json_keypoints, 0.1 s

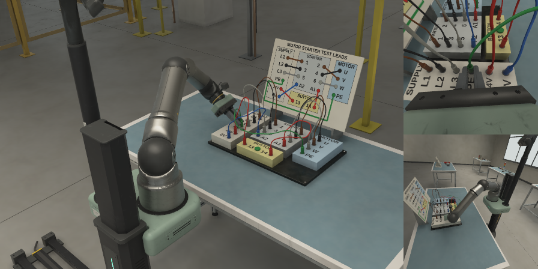R 627 182 922, 10 -78 -62, -99 -13 -1, 12. Base. Camera -709 -1002 1888, 60 63 -49, 70 -71 -7
{"arm": {"points": [614.8, 275.0, 996.4, 642.9, 183.7, 921.9, 611.5, 179.7, 921.8]}, "base": [0.0, 0.0, 0.000]}

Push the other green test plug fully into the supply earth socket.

{"arm": {"points": [614.7, 274.7, 987.6, 637.1, 183.0, 912.9, 617.3, 180.4, 912.8]}, "base": [0.0, 0.1, 0.000]}
